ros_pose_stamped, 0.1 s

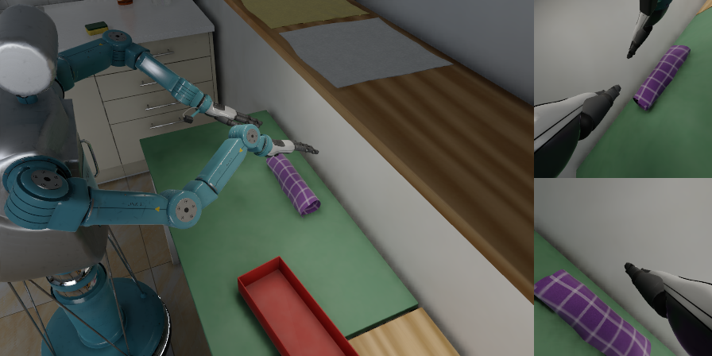R 709 -48 101, 20 0 -98, 98 0 20, 30, tips 56 103 74, 27 144 97, 4 153 102. L 602 173 102, 19 -6 -98, -94 29 -20, 30, tips 55 -104 74, 27 -144 97, 4 -154 102. Base. Camera 274 -910 938, 29 68 -68, 92 -38 1
right_pose: {position: {x: 0.7085, y: -0.0479, z: 0.1013}, orientation: {x: 0.702, y: 0.704, z: 0.072, w: 0.073}}
right_gripper: {position: 0.0299}
right_thumb: {thumb_x: 0.0560, thumb_y: 0.1035, thumb_z: 0.0741}
right_index: {index_x: 0.0266, index_y: 0.1436, index_z: 0.0968}
right_middle: {middle_x: 0.0039, middle_y: 0.1532, middle_z: 0.1023}
left_pose: {position: {x: 0.6021, y: 0.1731, z: 0.1021}, orientation: {x: -0.590, y: 0.801, z: -0.079, w: 0.060}}
left_gripper: {position: 0.0295}
left_thumb: {thumb_x: 0.0547, thumb_y: -0.1042, thumb_z: 0.0741}
left_index: {index_x: 0.0267, index_y: -0.1438, index_z: 0.0965}
left_middle: {middle_x: 0.0044, middle_y: -0.1538, middle_z: 0.1020}
base: {forward: 0.0000, left: 0.0000, turn_left: 0.000}

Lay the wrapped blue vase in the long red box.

right_pose: {position: {x: 0.7085, y: -0.0478, z: 0.1013}, orientation: {x: 0.702, y: 0.705, z: 0.072, w: 0.073}}
right_gripper: {position: 0.0357}
right_thumb: {thumb_x: 0.0740, thumb_y: 0.0855, thumb_z: 0.0861}
right_index: {index_x: 0.0246, index_y: 0.1336, index_z: 0.1068}
right_middle: {middle_x: 0.0039, middle_y: 0.1472, middle_z: 0.1083}
left_pose: {position: {x: 0.6020, y: 0.1732, z: 0.1020}, orientation: {x: -0.590, y: 0.801, z: -0.079, w: 0.060}}
left_gripper: {position: 0.0302}
left_thumb: {thumb_x: 0.0558, thumb_y: -0.1043, thumb_z: 0.0742}
left_index: {index_x: 0.0267, index_y: -0.1439, index_z: 0.0964}
left_middle: {middle_x: 0.0043, middle_y: -0.1537, middle_z: 0.1021}
base: {forward: 0.0000, left: 0.0001, turn_left: 0.000}
